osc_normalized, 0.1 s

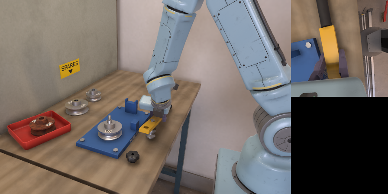R 392 -138 37, -1 -42 -91, -100 3 0, 32. Base. Camera 227 547 446, 30 -86 -42, -94 -34 4

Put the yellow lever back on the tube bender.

[0.001, 0.001, 0.098, -0.019, -0.002, 0.001, 1.00, 0.000, 0.000, 0.000]
